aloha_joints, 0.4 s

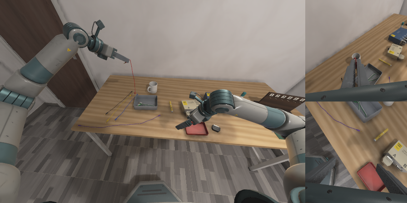R joints 54 56 -57 143 -117 91 36, 471 -212 170, 32 21 -92, 64 -76 6, 128. L joints 79 40 -54 100 -104 68 10, 754 128 413, 56 -55 -62, -71 -71 -1, 7. Torso joints 706. Base. Camera 137 -4 673, 70 -3 -71, -4 -100 0
[1.375, 0.704, -0.948, 1.740, -1.809, 1.185, 0.169, 0.05, 0.940, 0.973, -0.991, 2.490, -2.041, 1.584, 0.632, 1.00, 0.706, 0.000, 0.000, 0.000]

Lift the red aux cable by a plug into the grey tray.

[1.375, 0.704, -0.948, 1.740, -1.809, 1.185, 0.169, 0.00, 0.940, 0.973, -0.991, 2.490, -2.041, 1.584, 0.632, 1.00, 0.706, 0.000, 0.000, 0.000]
